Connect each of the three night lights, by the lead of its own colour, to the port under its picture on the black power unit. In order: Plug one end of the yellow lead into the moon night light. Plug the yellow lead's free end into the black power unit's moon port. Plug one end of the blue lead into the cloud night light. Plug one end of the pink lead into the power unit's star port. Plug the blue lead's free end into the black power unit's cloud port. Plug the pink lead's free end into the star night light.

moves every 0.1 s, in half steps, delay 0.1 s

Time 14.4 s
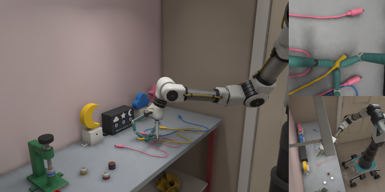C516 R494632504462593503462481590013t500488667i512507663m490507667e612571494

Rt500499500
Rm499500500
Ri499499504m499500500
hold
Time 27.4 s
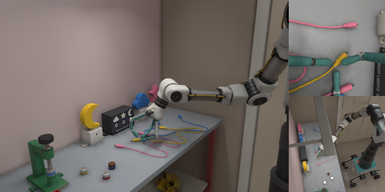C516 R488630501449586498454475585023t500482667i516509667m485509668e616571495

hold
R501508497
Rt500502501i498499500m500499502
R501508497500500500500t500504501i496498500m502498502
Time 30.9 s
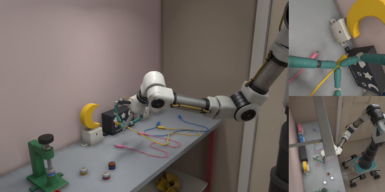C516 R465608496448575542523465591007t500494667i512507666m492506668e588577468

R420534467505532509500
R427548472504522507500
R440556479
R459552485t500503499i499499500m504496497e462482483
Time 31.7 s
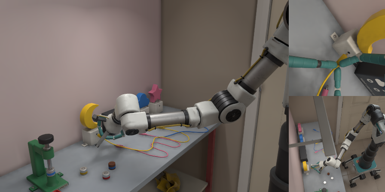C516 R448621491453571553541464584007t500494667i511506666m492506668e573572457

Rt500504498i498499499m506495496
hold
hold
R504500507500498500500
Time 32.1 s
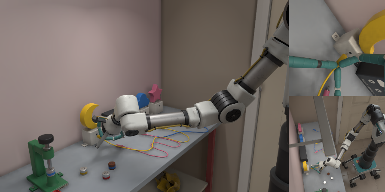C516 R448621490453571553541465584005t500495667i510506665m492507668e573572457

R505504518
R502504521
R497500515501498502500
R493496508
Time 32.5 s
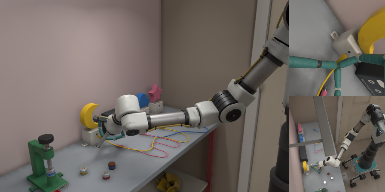C516 R448622493453571552540465584005t500495667i509506665m492507668e573572458

R493494504
R495492503509500509500
R495490503516500519500
R496490502523500527500t500504498i499499500
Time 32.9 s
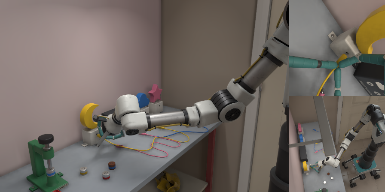C516 R447621494450568554541464584005t500495667i509506665m492507668e574573459

R496490502524500528500i498499500m507494496
R496490500518500522500t500505498i498499499m508494495
Ri498499499m508493495
hold
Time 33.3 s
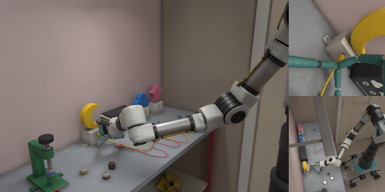C516 R446619495442555561546460580004t500495666i507504664m492507668e578575459

hold
hold
hold
R498496501
hold
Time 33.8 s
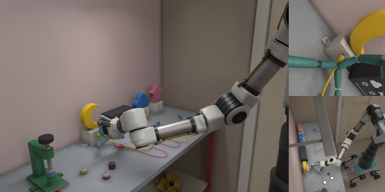C516 R446619495441553561546460579003t500495666i507504664m492507669e578575459

hold
hold
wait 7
R493496504
R490494507
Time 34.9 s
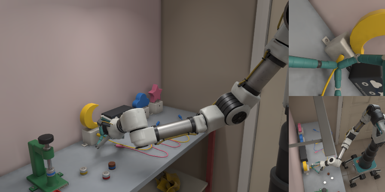C516 R446619495441553561546460579003t500495666i507504664m492507669e578575459

R486494512
R483492515
R486494516
hold
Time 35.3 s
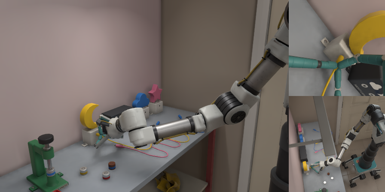C516 R445619496441553561546460579003t500495666i507504664m491507668e577575459

hold
hold
R488496513
R483496515
hold
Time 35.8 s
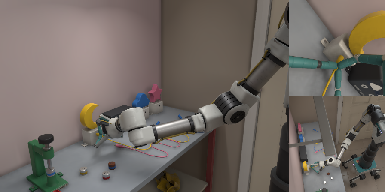C516 R445619496441553561546460579003t500495665i507504664m491508668e577574459

Rt500504500i501500501m507493497
R492496506e494494510
R498496501t500503500i502500501m507493497
R501498497t500499501i504502502m504495498
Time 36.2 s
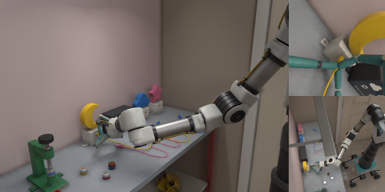C516 R445619496441553561546460579004t500495665i507504665m491508668e577574460

R501498497t500491502i507504502m497499499
Rt500486502i508505502m492502499
R503496496t500487502i506504502m491503500
R513486498
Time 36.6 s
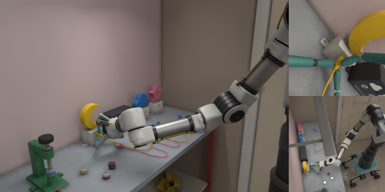C516 R445619496441553561546460579024t500482668i516509667m484509667e577574460

R525474505t500498500m498501500
R547458517
R566446527m501500500
R588442540495498496500e580522547
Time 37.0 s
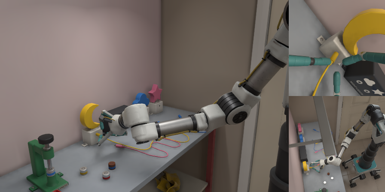C516 R449615497441553561546460579028t500480668i517510668m482510667e580576461

R605448547494496492500e589518555
R615462553488496486500e595514562
R620476555487496484500e595508562
R621486557485494480500e592502561
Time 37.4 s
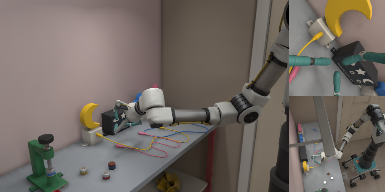C516 R469607507443560556542462583027t500480668i517510668m483510667e599580472

R623490556485494479500e592494561
R621492557482494478500e590488562
R623492556482494478500e588482563
R621496557482492478500e588476563
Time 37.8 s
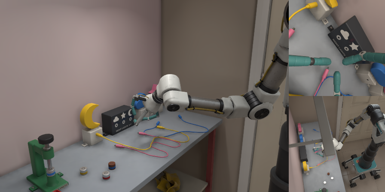C516 R489607516449571548535466588027t500480668i517510668m483510667e614578482

R620500555485492479500e589472560
R618518554485494479500e590470553
R609536550485494480500
R592558543486496482500
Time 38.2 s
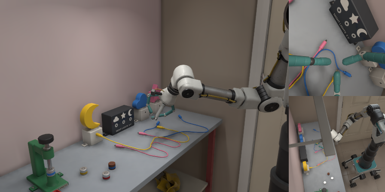C516 R509610525456581539527471592027t500480668i517510668m483510667e629574491

R574570534488496486500
R555568524
R537552515
R521530505499500498500
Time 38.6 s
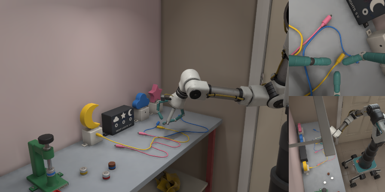C516 R520622530460585534524474594027t500480668i517510668m483510667e638572492

R510512502
R502502499
hold
hold
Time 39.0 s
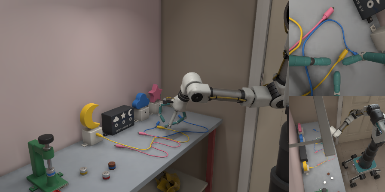C516 R521624530461586534524474594027t500480668i517510668m483510667e639572492

hold
Re500504496
Re493518472
Re485532449
Re479542432
Re474542428
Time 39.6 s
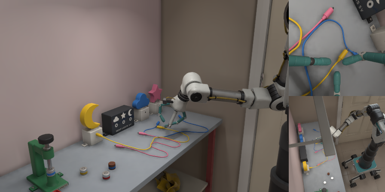C516 R521624530461586533524474594027t500480668i517510668m483510667e637576485

Re480532443
hold
hold
hold
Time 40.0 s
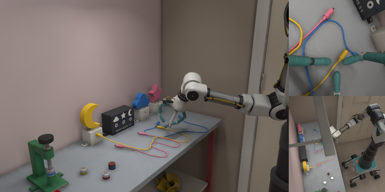C516 R521624530461586533524474594027t500480668i517510668m483510667e634580478

hold
hold
R494502505500494500500i500499500
R489510514500490500500t500503498i497498498m503498498
R483522524500482500500t500502500i499499500m501499500
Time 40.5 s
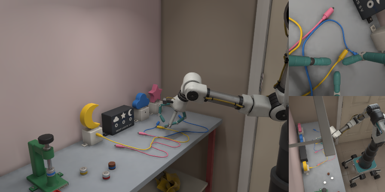C516 R521624531460586533522474594027t500480667i517510668m483510667e634580479

R481534528500480500500t500502499i498499499m502499499
R485536523500484500500t500500501i501500501m499500501
R489534514500490500500
R495522503
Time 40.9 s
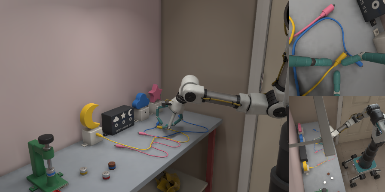C516 R518630535458586529513475596023t500482667i515509667m485509667e633578483

hold
R501506497
Rt500502501i497499500m501499502
Rt500504501i499500500m502498502
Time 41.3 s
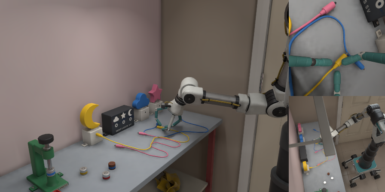C516 R517631535457586528512474596022t500483667i516509668m485509666e633578483

Rt500504501m503498502
Rt500505500m503497501
Rt500505500m503497501
Rt500505500m503497501
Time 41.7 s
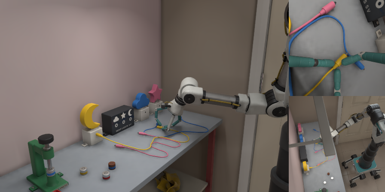C516 R517631535457586528512474596015t500489667i516509667m490507667e633578483

Rt500499500i500500501m503497501
Rm503497501
Rt500503498i498498499m501498499
Rt500507497i495497498m502497497
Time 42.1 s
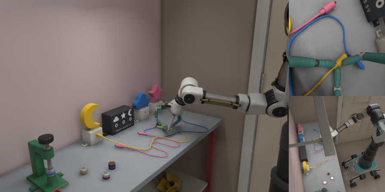C516 R517631535457586528512474596013t500489668i516509667m493505668e633578483

hold
Rt500504498m503497498
hold
hold
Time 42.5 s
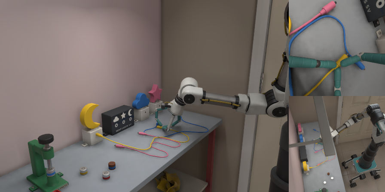C516 R517631535457586528512474596008t500492666i513507664m493506667e633578483

R501490497
R501474497
R501446497502504504500
R496420497505508506500t500504499
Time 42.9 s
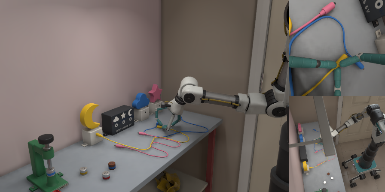C516 R517628535457586529512474596007t500493666i511506665m493506667e633578483

R481398494510514511500t500502500i501501501m502497499e487500500
R461390493514518515500t500503499i500500501m503496498
R427408494516522519500t500502499
R401438495517524520500
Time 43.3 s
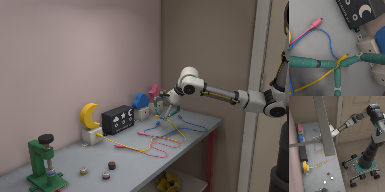C516 R512612536454580538523469592008t500493667i512507666m492506668e628579482

R381480496516524519500
R377514496515522517500t500503499e398512458
R395544497511516512500e418506468
R422562497i499499500e442500478
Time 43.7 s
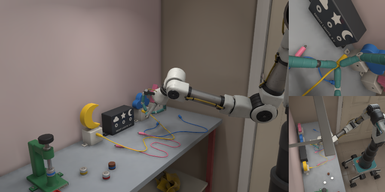C516 R494610536453573549536465586007t500493667i512507666m492506668e615581476

R453560500t500504498i498499499m505495497
R475548499t500503499i499500500m504496498
R489530497
hold
